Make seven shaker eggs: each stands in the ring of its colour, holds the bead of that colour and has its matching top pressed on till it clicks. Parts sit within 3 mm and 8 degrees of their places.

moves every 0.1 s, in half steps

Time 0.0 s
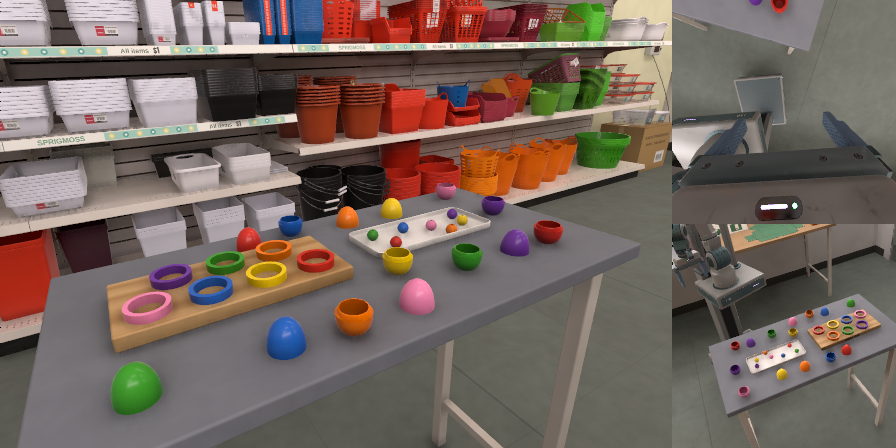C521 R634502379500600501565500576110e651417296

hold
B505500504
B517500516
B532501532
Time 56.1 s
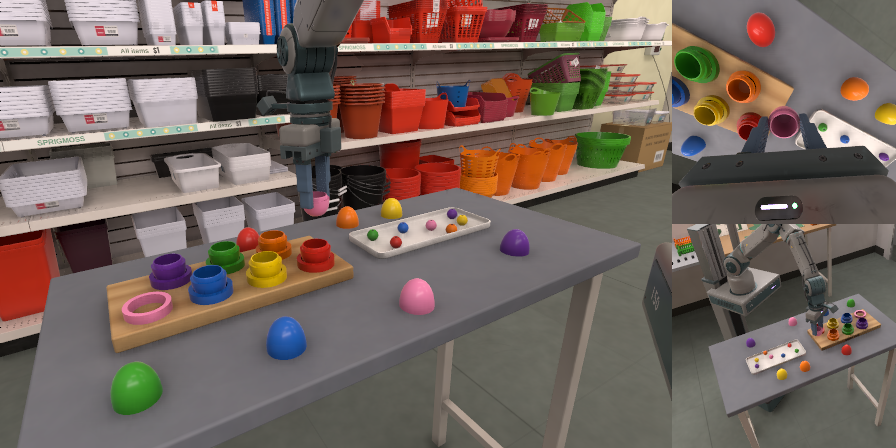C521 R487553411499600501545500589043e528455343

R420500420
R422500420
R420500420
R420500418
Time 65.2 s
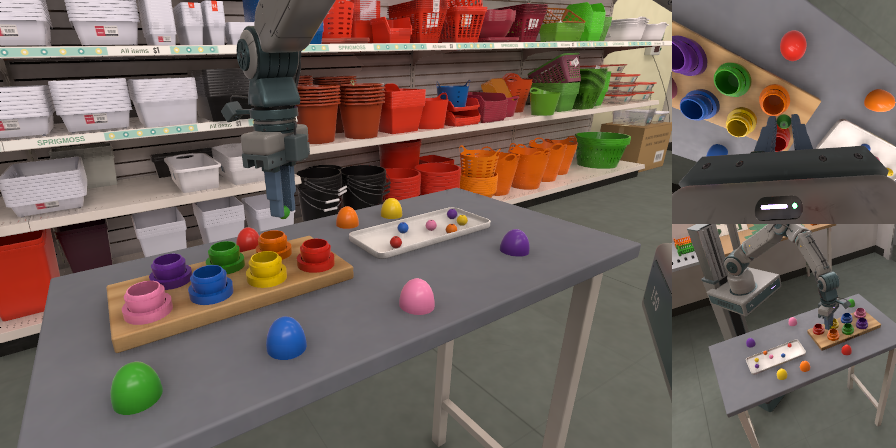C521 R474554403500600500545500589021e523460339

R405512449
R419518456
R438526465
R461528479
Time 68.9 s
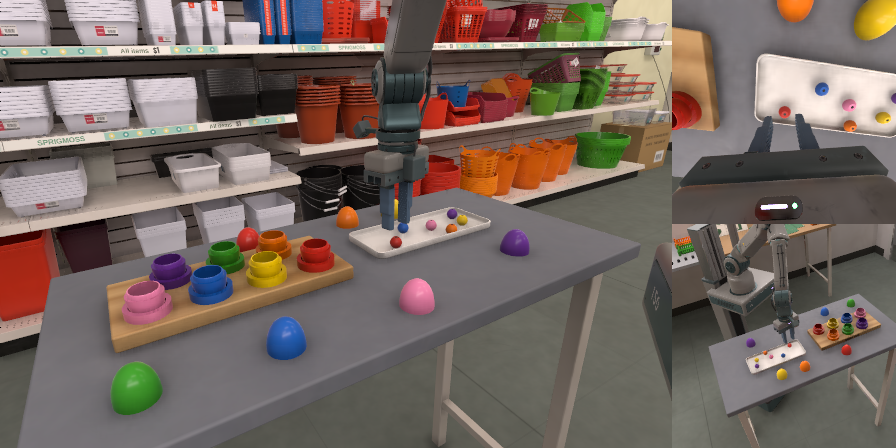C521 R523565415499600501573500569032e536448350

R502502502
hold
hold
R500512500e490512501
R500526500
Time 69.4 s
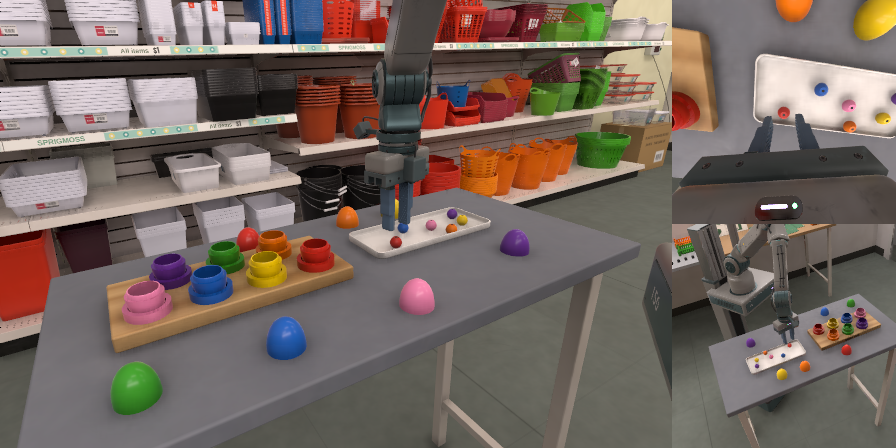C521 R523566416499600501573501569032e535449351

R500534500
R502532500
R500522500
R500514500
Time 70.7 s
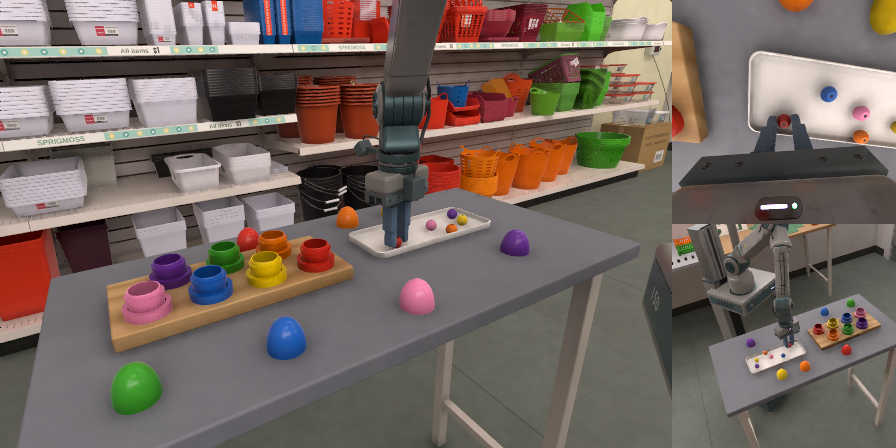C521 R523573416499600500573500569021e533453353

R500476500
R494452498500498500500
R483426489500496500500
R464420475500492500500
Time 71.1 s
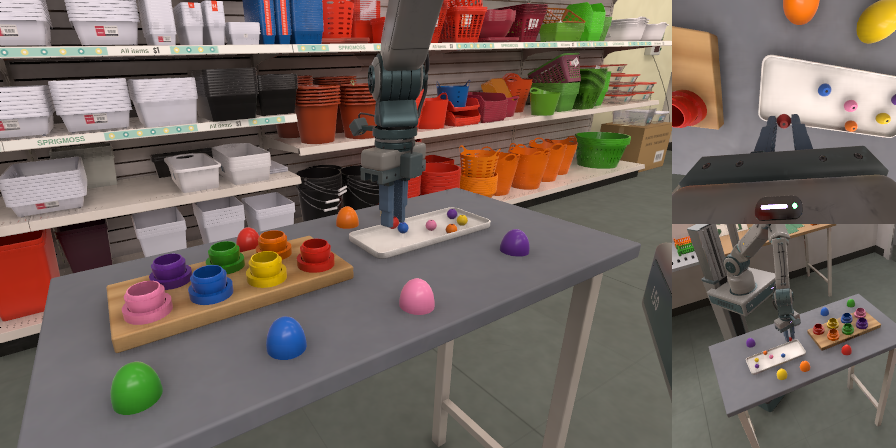C521 R521561414499600501571500570021e536448349

R443436460500486498500
R424460448498484498500e488490447
R414482440498482500500e480504450
R412500439500482500500
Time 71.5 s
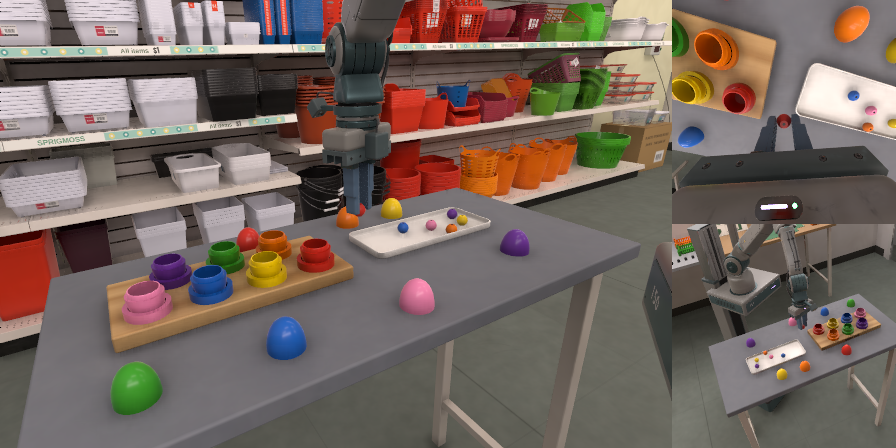C521 R507554404499600500564500577021e534445338

R414510442500484500500
R426520448500486500500
R447530462500490500500
R468532478
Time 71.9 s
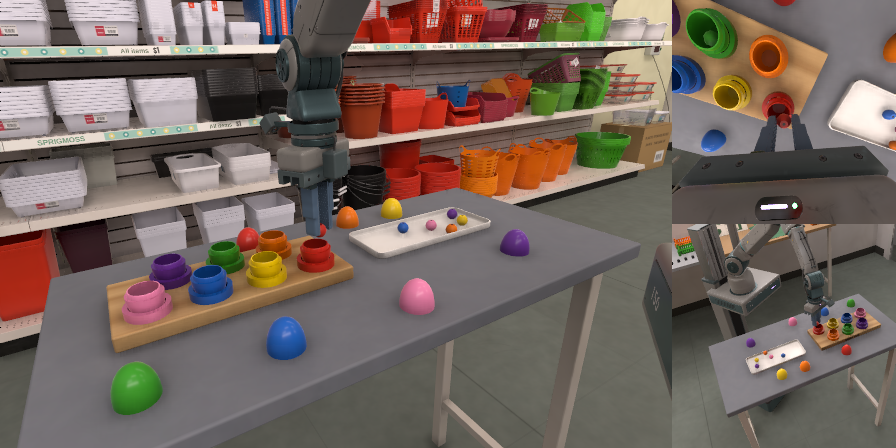C521 R490559393500600500555500583021e529449332

R487526491500498502500
R498518498
hold
R500502500
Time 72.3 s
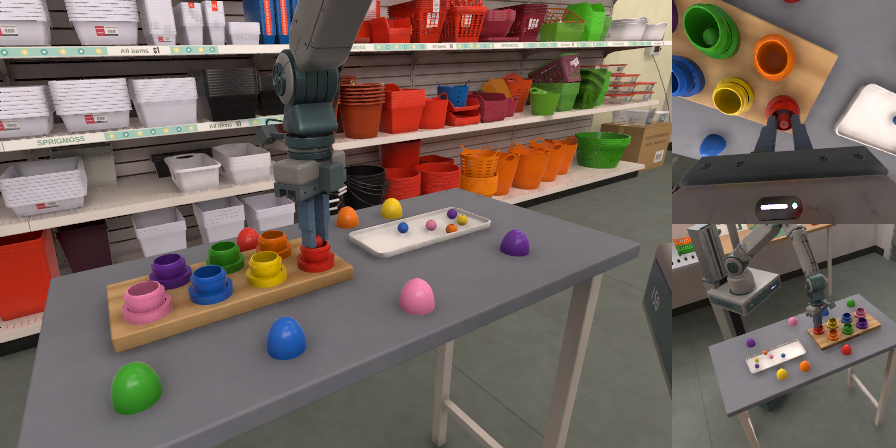C521 R490562392499600500555500584021e528451332

hold
hold
R500500500500500500511
hold
hold
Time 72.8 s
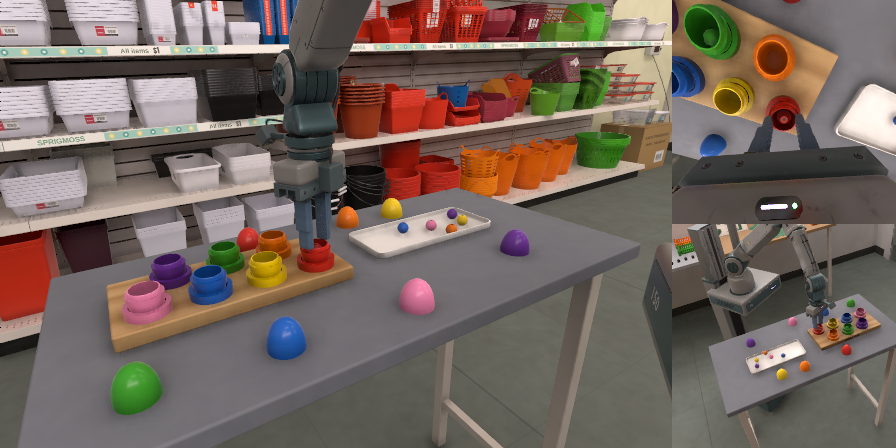C521 R489562392499600500555500584032e528451332

hold
hold
hold
hold
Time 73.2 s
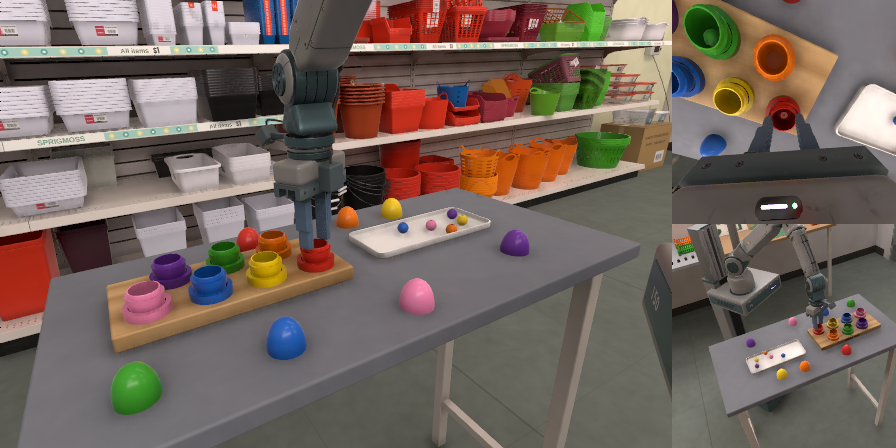C521 R489562392499600500555500584032e528451332

hold
R502486502
R507474509
R524468526
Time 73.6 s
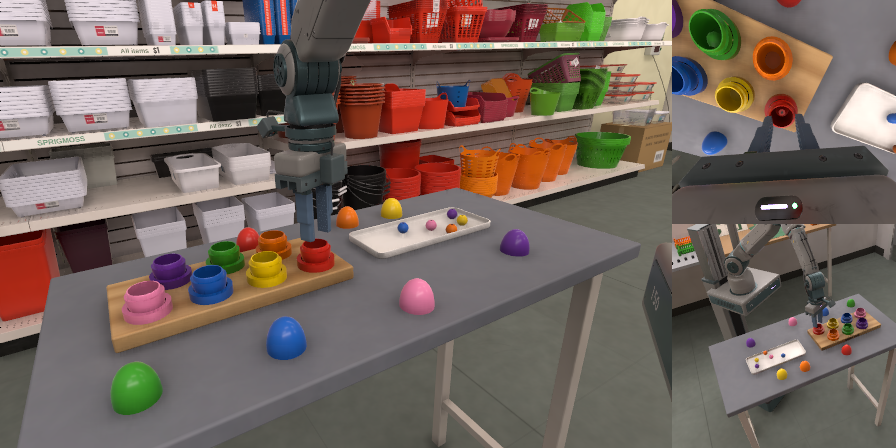C521 R491558394499600500555500584032e529450332

R545472545500498500500
R560480563500496500500e520486534
R567488569500494500500e517492541
R571496571500494498500
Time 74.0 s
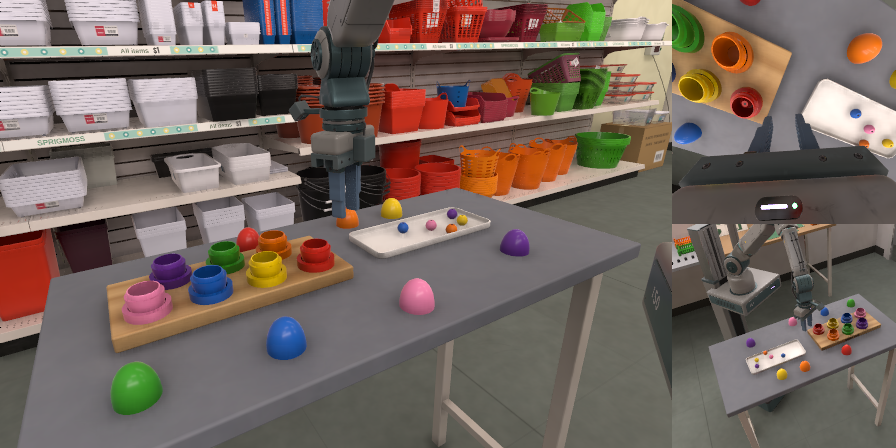C521 R503555407499600500552500586032e533447339

R571500571500492500500
R571508571500492500500
R569514571500494500500
R563524567500494500500
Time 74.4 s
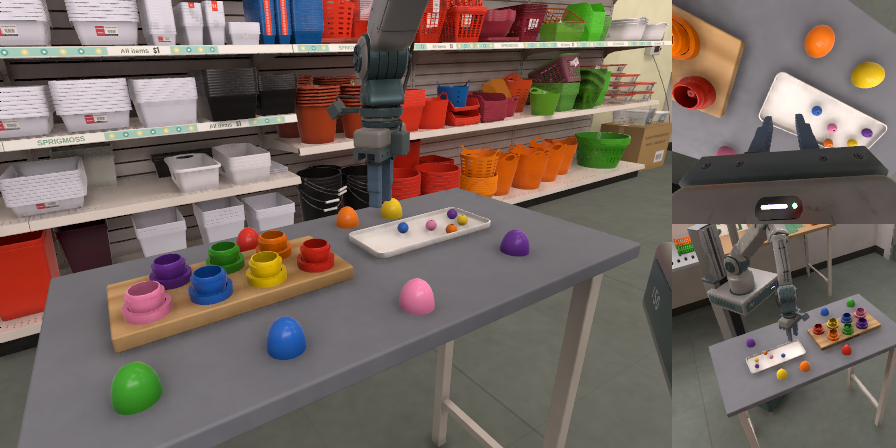C521 R518557422499600500547500588032e538447351

R558532560500494500500e508524553
R549534548
R536532535500498500500
R522524522
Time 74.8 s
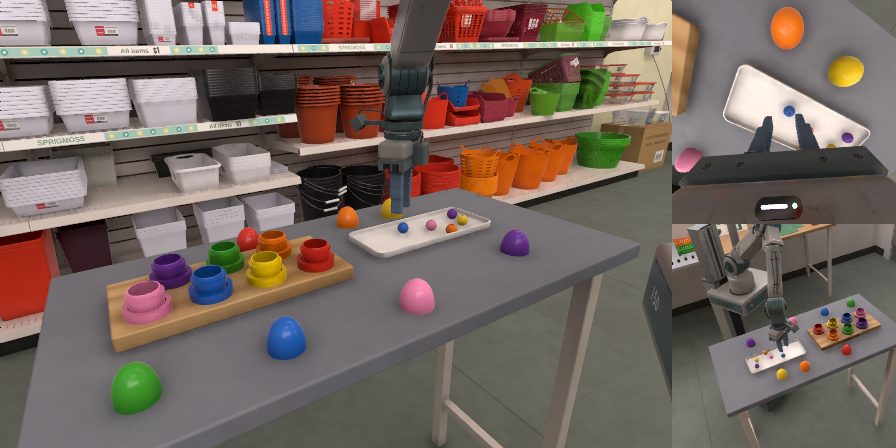C521 R528564431499600500545500589032e539452361

R513516513
hold
R502502502
hold
hold
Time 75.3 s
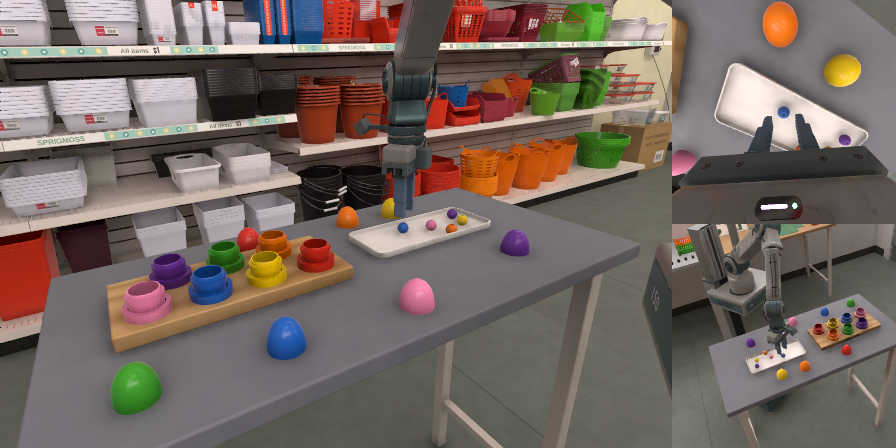C521 R529565433499600500545500589032e540453364

R500512500
R500524500
R500532500
R500532500
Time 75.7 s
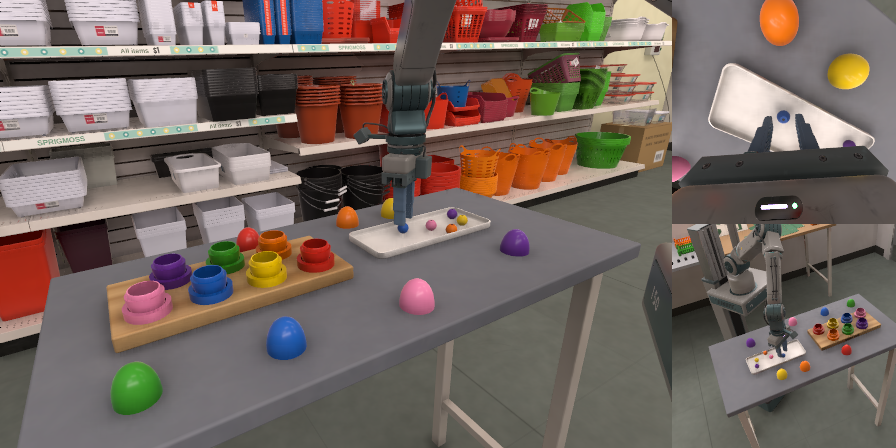C521 R529570433499600500545500589032e539455365

R500524498
R500514500
R500506500
hold
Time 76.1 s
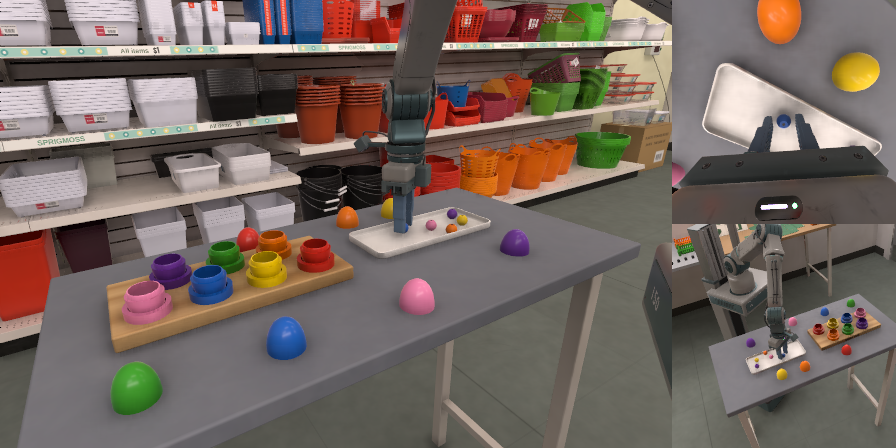C521 R529573433499600500545500589032e538457367

hold
R500500500500500500487
hold
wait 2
R500496500
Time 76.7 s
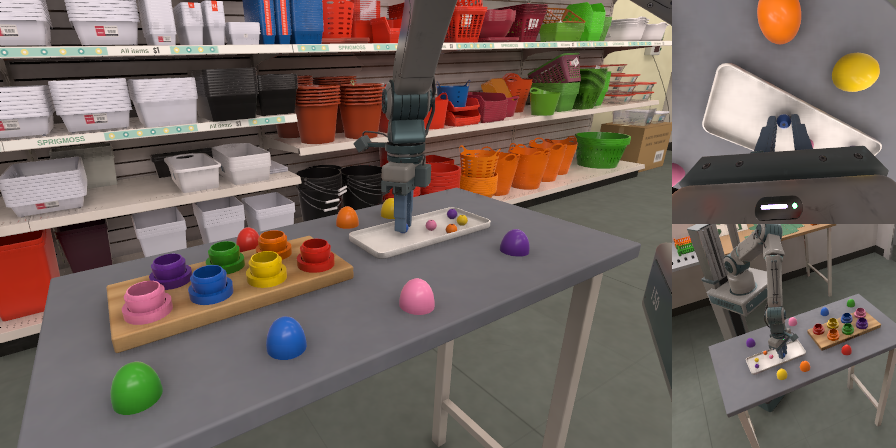C521 R529573433499600500545500589021e538457367

R500482500
R498464498
R489438489
R474422476e502462450
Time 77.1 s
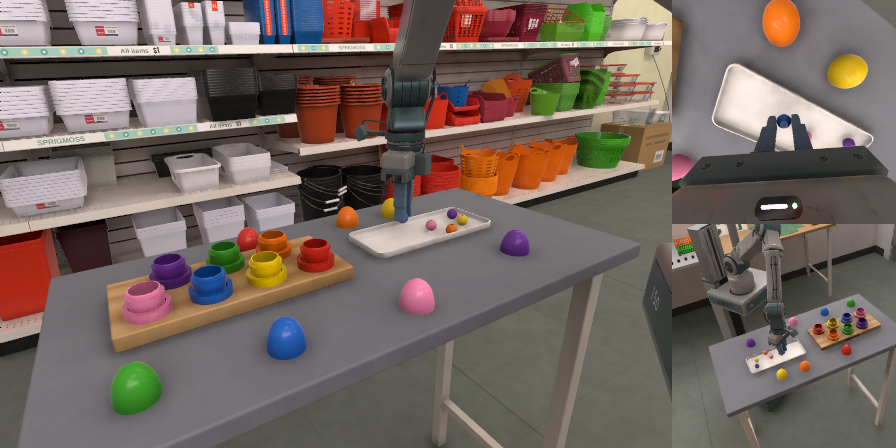C521 R528566432499600500545500589021e540453363

R451428456
R434448441
R423472432
R419488426
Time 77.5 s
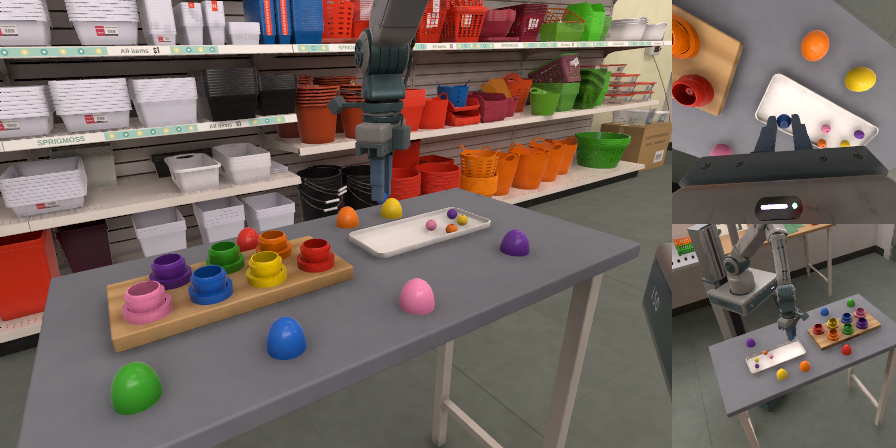C521 R515554420499600500545500589021e538447351

R417496424
R417498424e472506446
R417500426
R417502426
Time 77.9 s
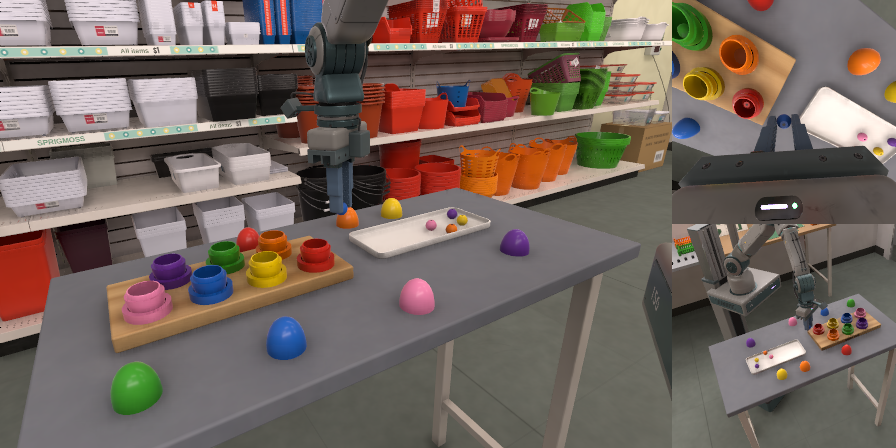C521 R497554404499600500545500589021e532447339

R419502426
R417500426
R417502424
R417506426e471526454
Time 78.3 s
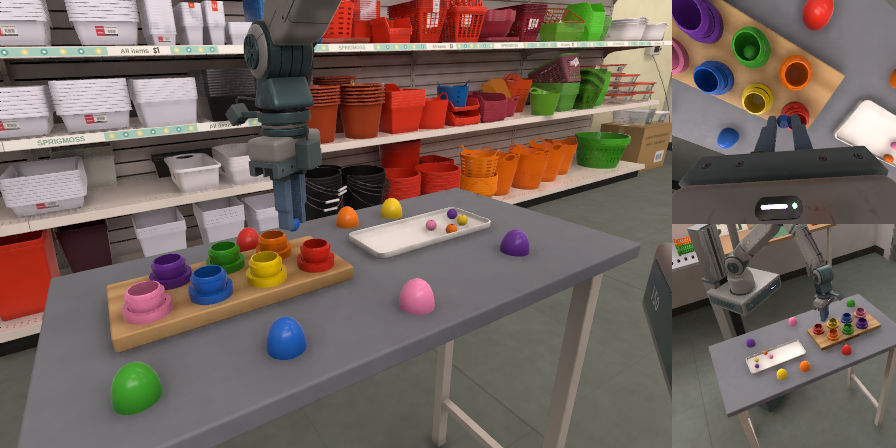C521 R480554388499600500545500589021e528450330

R421510428
R425514432
R440522445
R457528461
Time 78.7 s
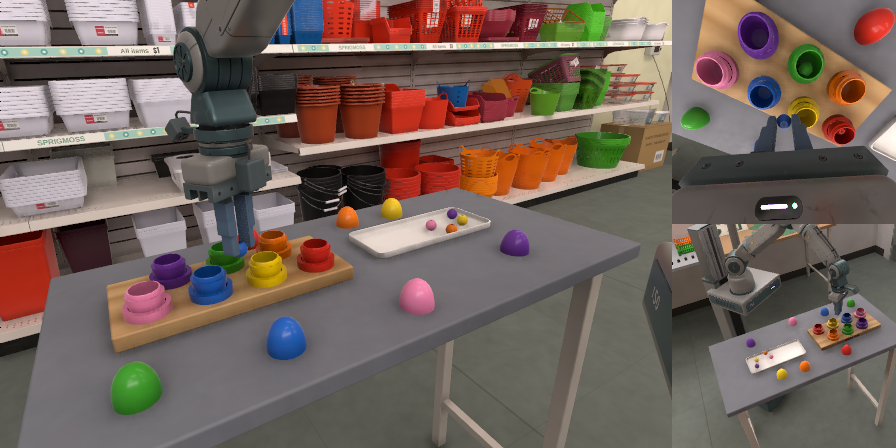C521 R464557374499600500545500589021e522457322

R477528480
R492522493
R502514500
hold
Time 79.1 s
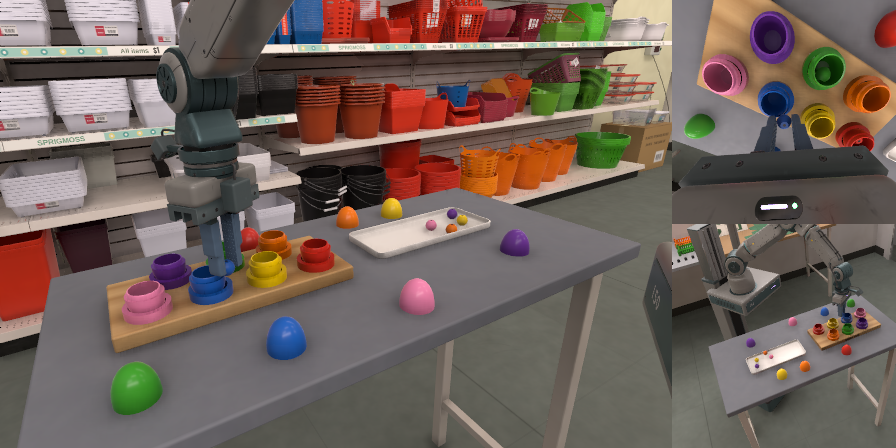C521 R461561371499600500545500589021e520460321

hold
hold
R498488500
R498476500
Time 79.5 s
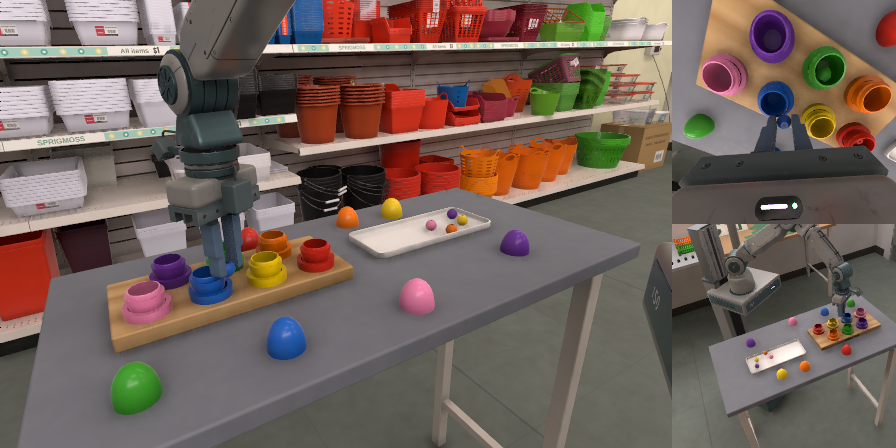C521 R461562371499600500545501589021e520460321

R494470502
R490472501
R486482501
R488494501
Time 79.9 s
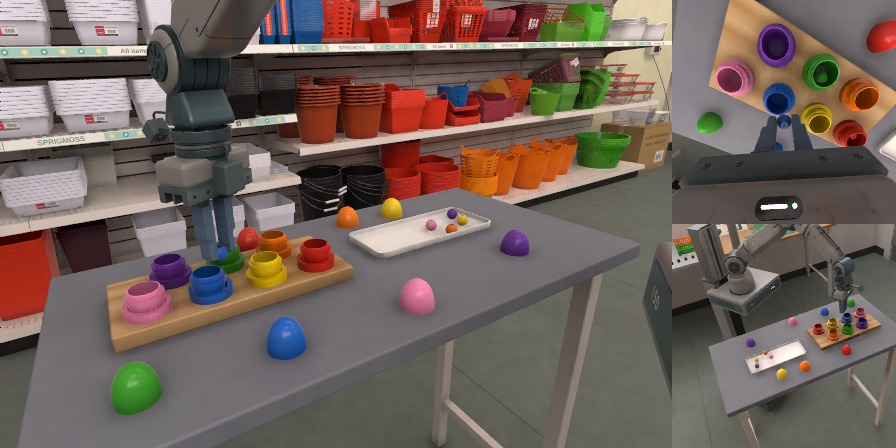C521 R459556371499600500545501589021e521459321

hold
hold
R500500500
hold
R498502500
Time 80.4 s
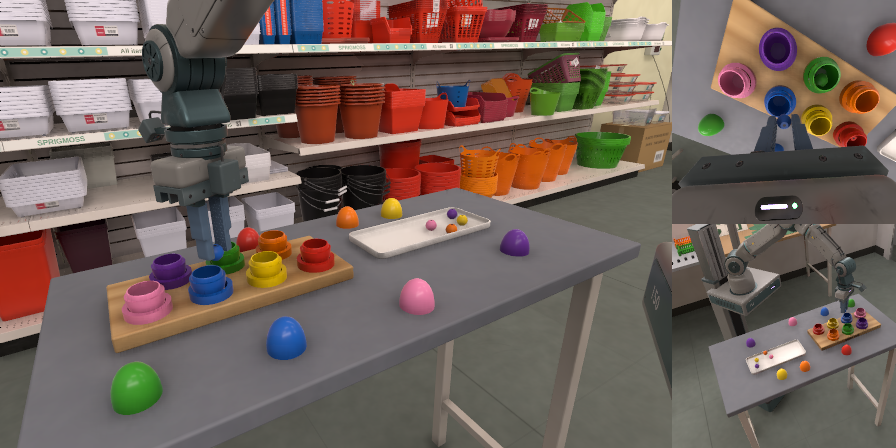C521 R458556372499600500545501589021e520459322

R500512500
R500522500
R500526500
R498522500
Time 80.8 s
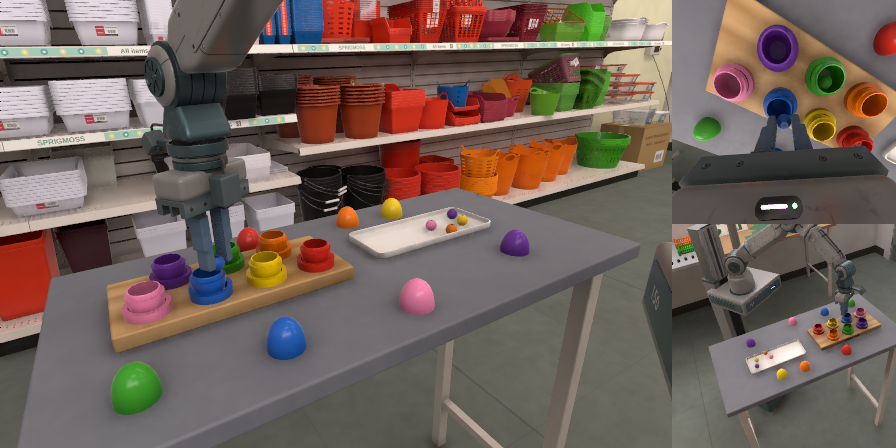C521 R458560372499600500545501589021e519461322

R500514500e492512495
R500510500
hold
hold
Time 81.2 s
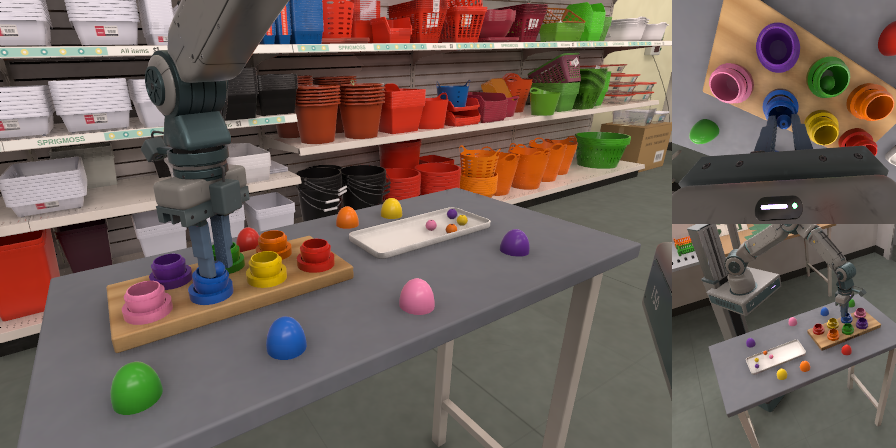C521 R458562372499600500545501589021e518463322

hold
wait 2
R500500500500500500511
hold
hold
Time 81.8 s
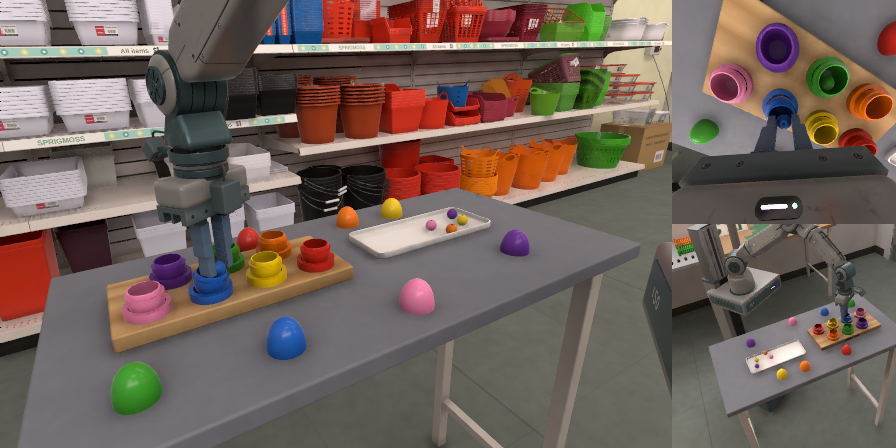C521 R458562372499600500545501589021e518463322

hold
hold
hold
hold
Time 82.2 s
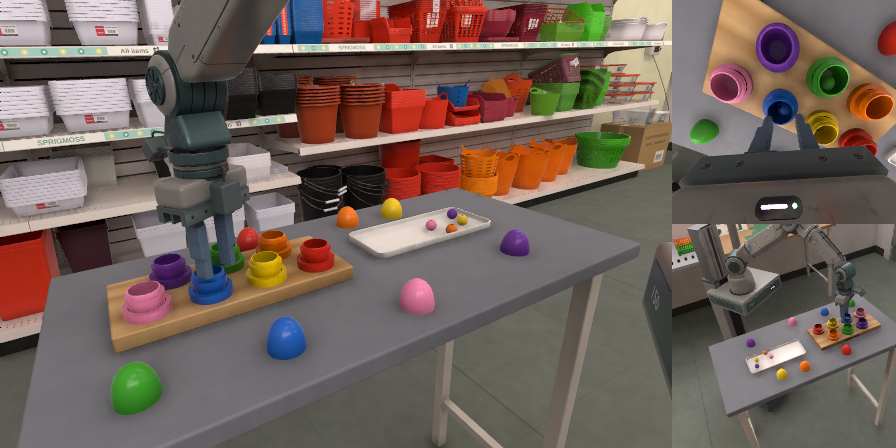C521 R458562372499600500545501589032e518463322

hold
hold
hold
R504486502
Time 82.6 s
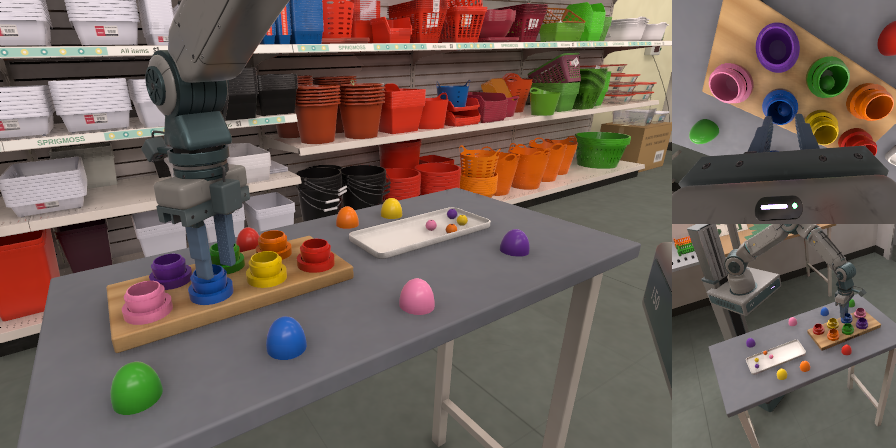C521 R458562372499600500545501589032e518463322

R509474509
R532468524
R555470542
R574478556
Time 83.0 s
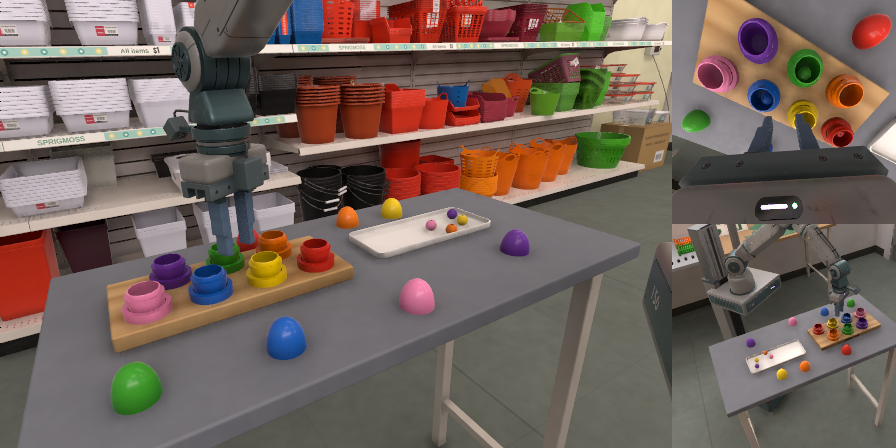C521 R464556376499600500545501589032e522457323

R582488562
R584496564
R586498564e524478530
R586500562e522482530
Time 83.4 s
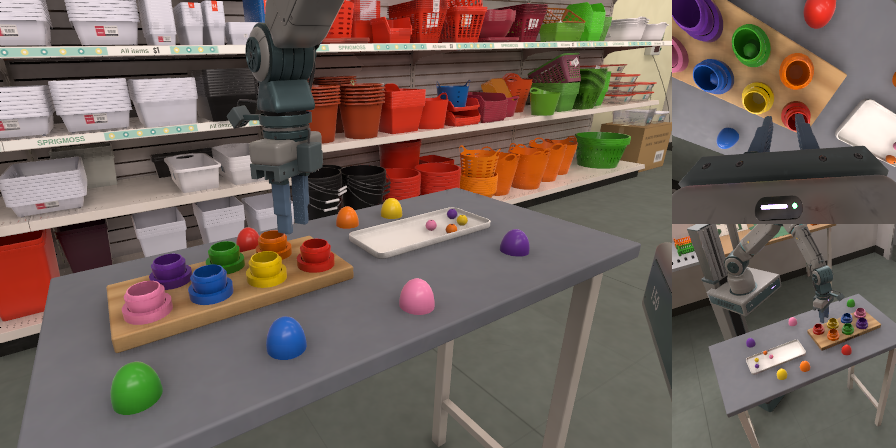C521 R484555391499600500545501589032e528450330

R584500562
R584500564
R586498564
R586500562
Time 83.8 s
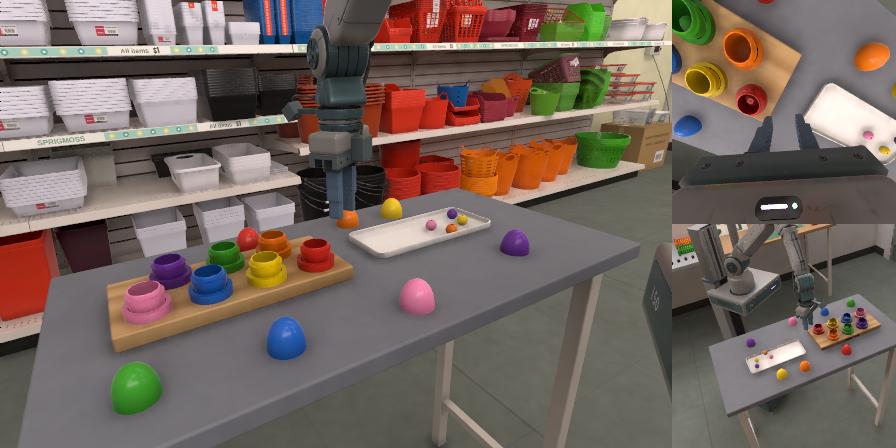C521 R502554405499600500545501589032e534446339

R584500562
R584502564
R584502564e519498543
R584508562
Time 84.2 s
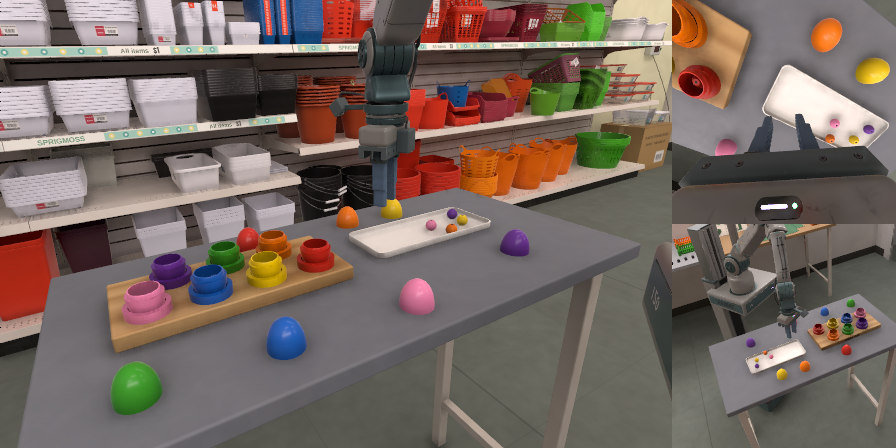C521 R520555418499600500545501589032e539444349

R582516560
R580524560
R574530556
R559534544
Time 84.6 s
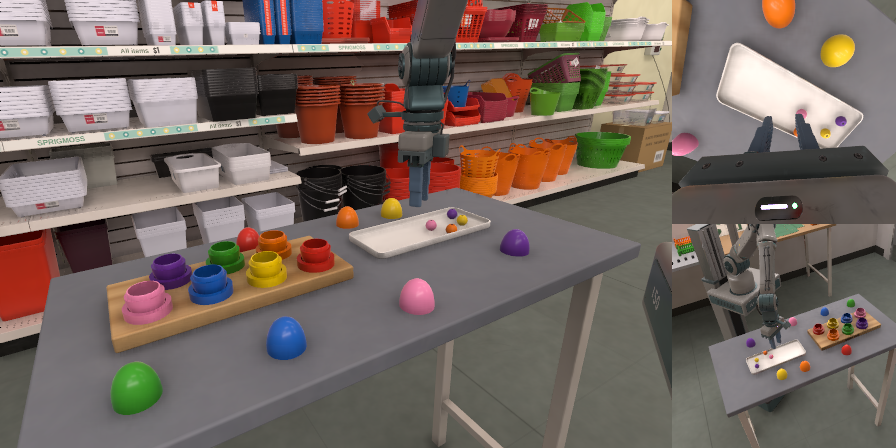C521 R537561431499600500545500589032e544447361

R546532533
R528524522
R517514513
R508506505
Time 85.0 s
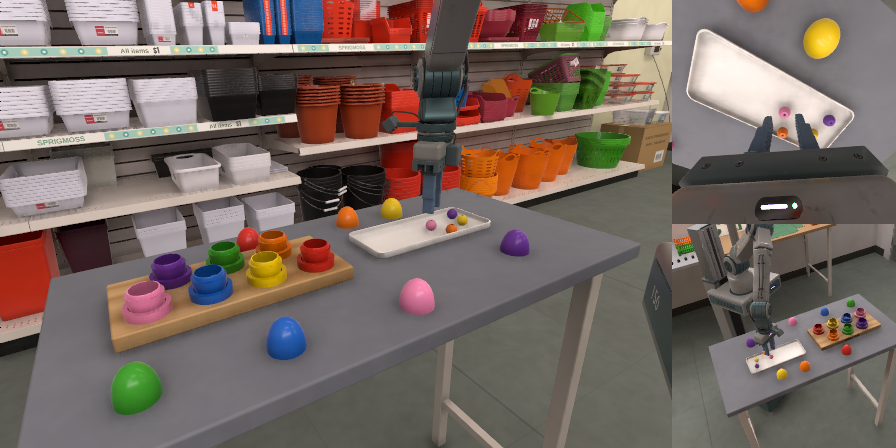C521 R542565435499600500545500589032e546450367

hold
hold
R500514500
R500526500
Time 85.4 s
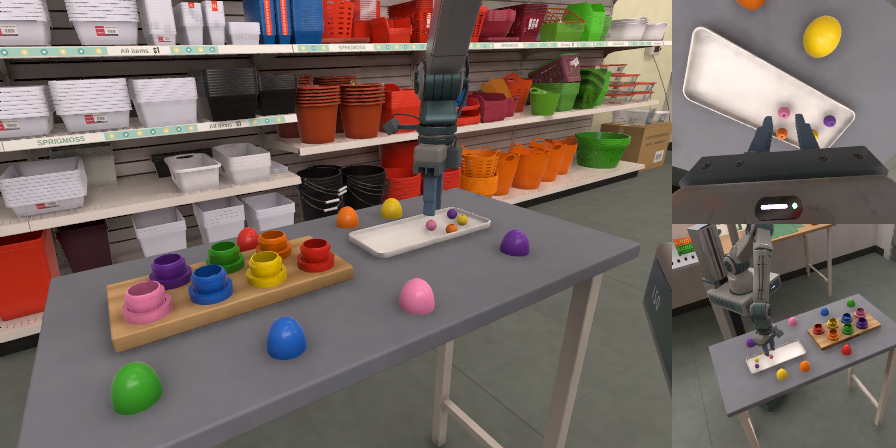C521 R543567435499600500545500589032e546450368

R500534500e487522509
R498530500e487520507
R500524500
R500514500
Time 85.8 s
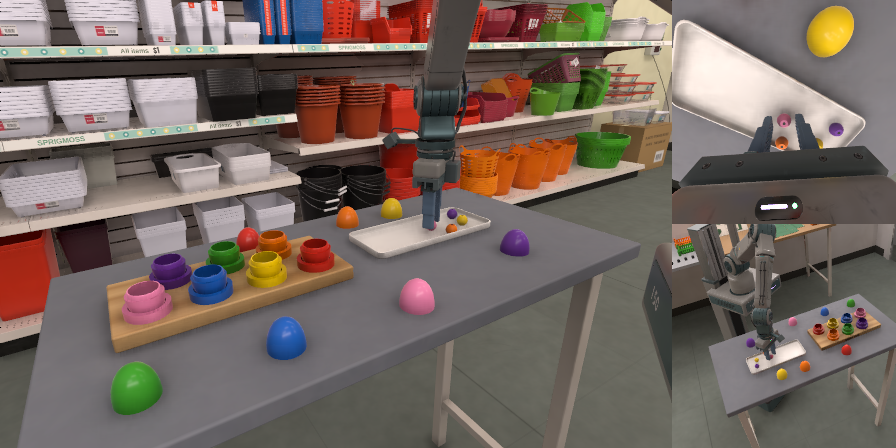C521 R542573435499600500545500589032e544454370

hold
hold
R500500500
hold
R500500500500500498486
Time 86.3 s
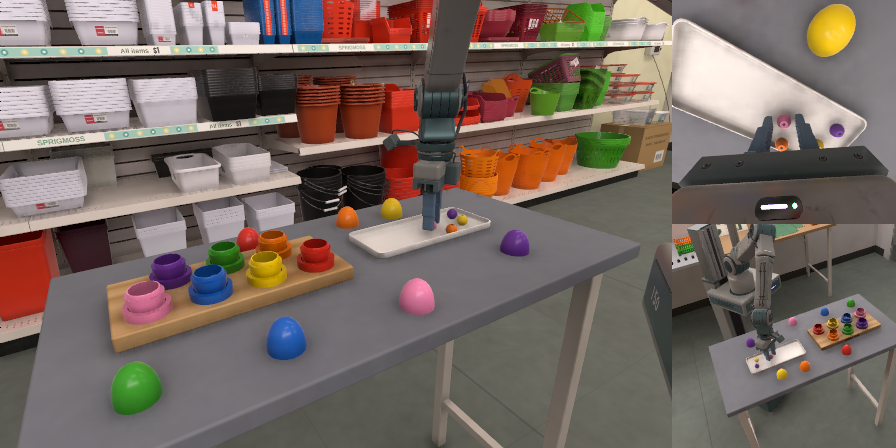C521 R542573435499600500545500589032e544455371

hold
R500500500500500500500
hold
R500498500
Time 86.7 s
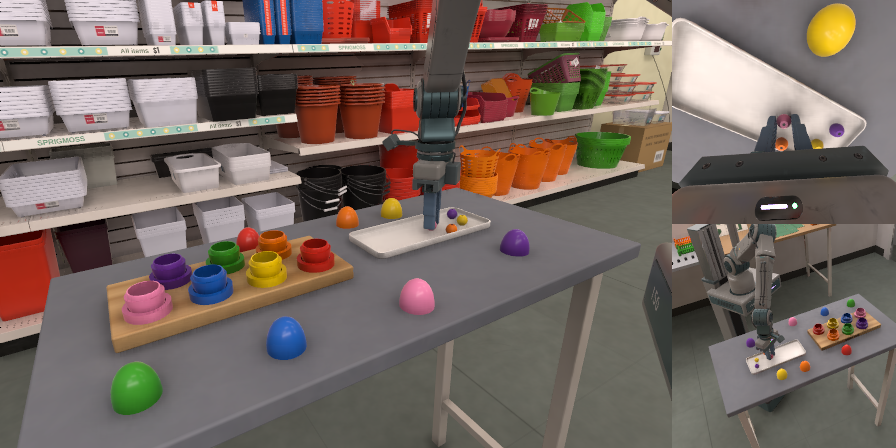C521 R542573435500600500545500589021e543455370

R500482500
R498464498
R487438491
R469422480
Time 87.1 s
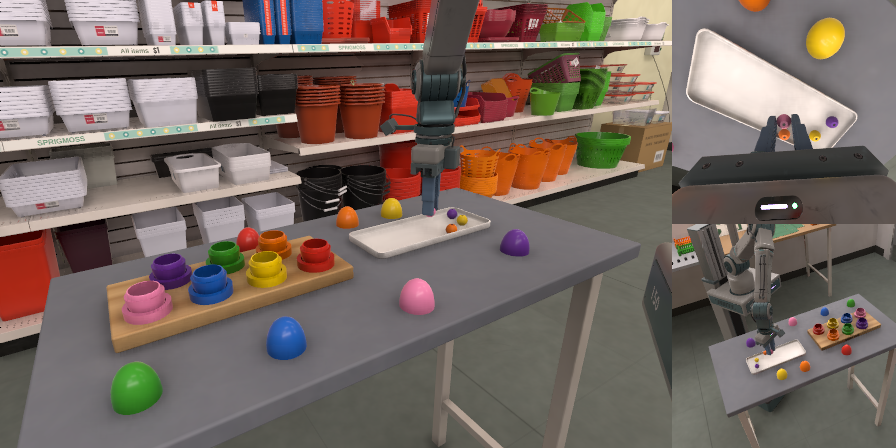C521 R541566434499600500545500589021e545451367

R446428464
R428448449
R414470440
R408488435e468498442
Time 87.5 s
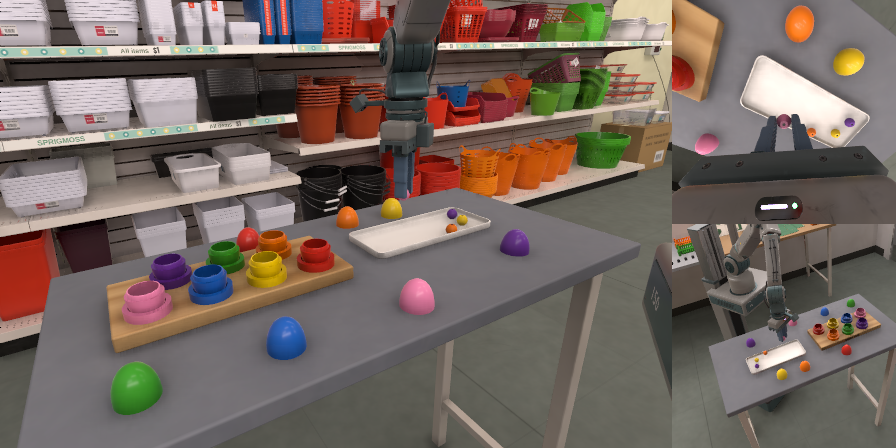C521 R525554422500600500545500589021e543444354

R408496435e466504445
R408500437e468508449
R408500437
R408502435
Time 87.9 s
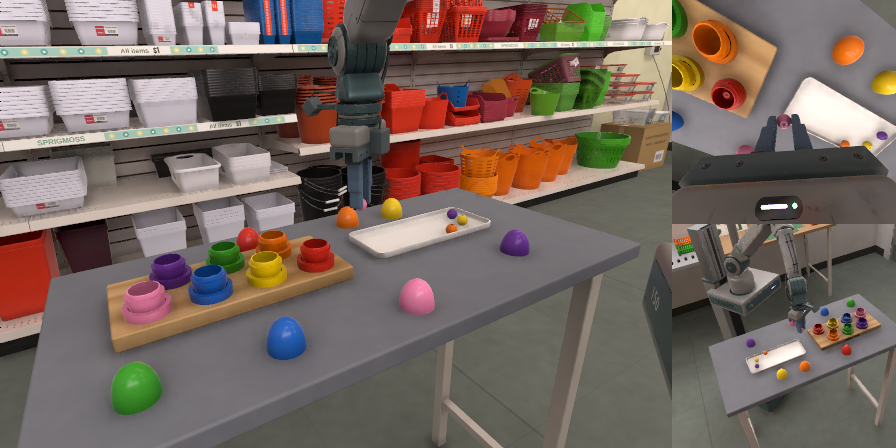C521 R505554409500600500545500589021e536446343

R408500435
R408500437
R406500437
R407500435e469526458
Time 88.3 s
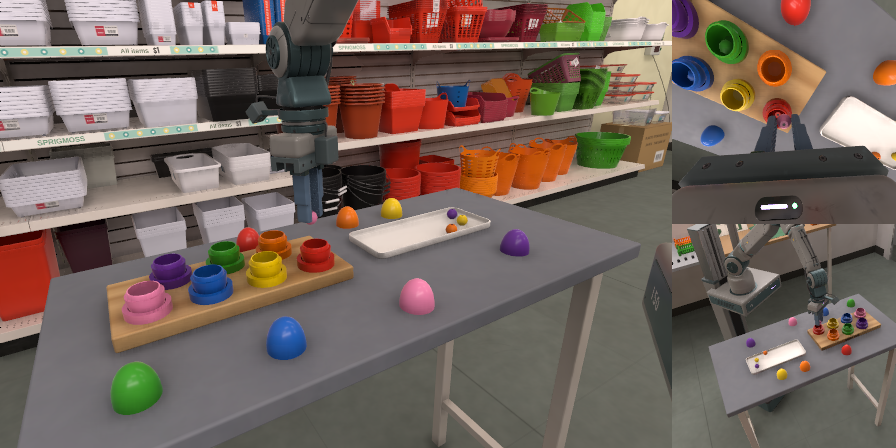C521 R485554395500600500545500589021e530449335

R408500435e469528458
R408500435
R408500437
R408502435
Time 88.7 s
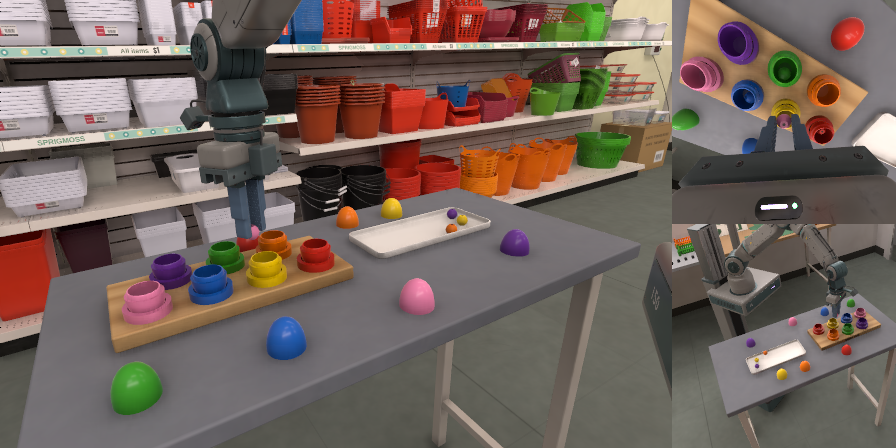C521 R466554381500600500545500589021e523456327

R408504435
R408506437
R412510437e468556478
R418514440
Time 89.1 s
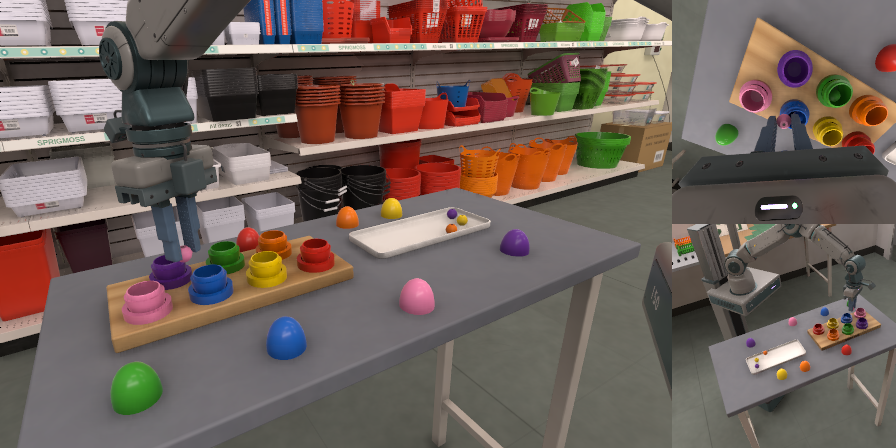C521 R447555368500600500545500589021e517466322

R433522451
R450528466
R473528484
R490522495
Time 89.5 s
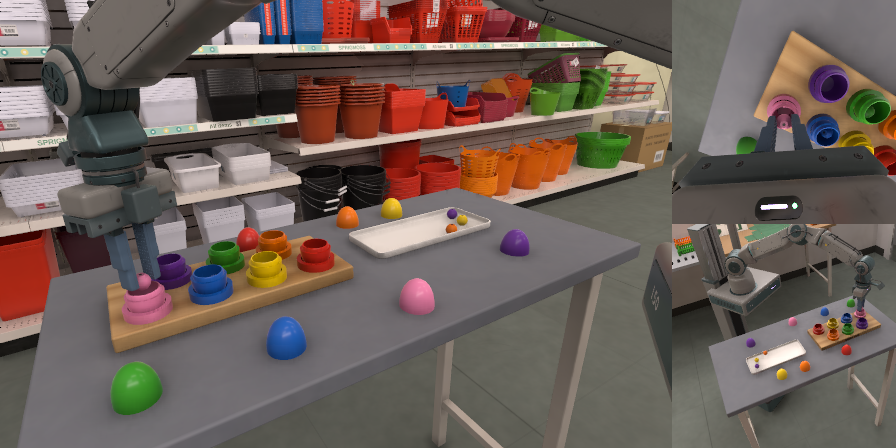C521 R438560362500600500545500589021e512476322

R500512500
hold
hold
hold
R500500502500500500511
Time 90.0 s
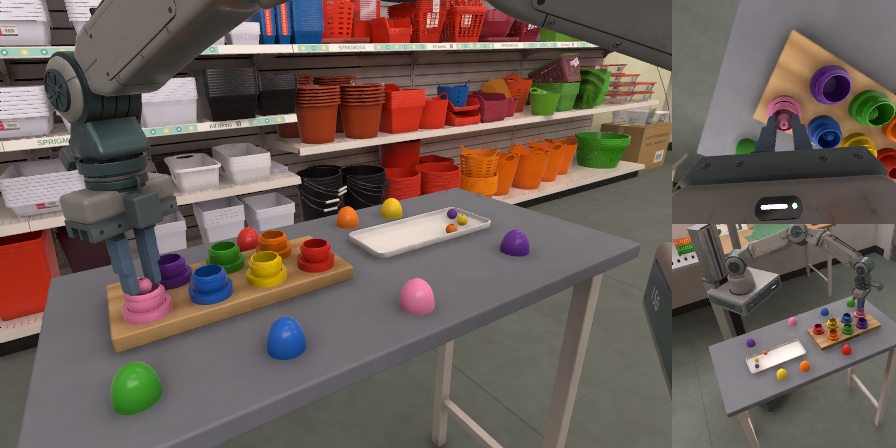C521 R438561362500600500545500589021e512477322

hold
R502500500
hold
hold
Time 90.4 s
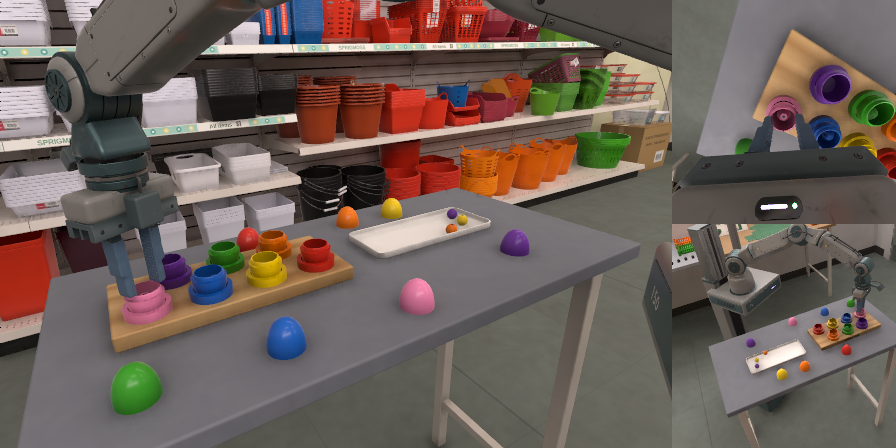C521 R438562362500600500545500589032e512477322

hold
hold
hold
R504486502
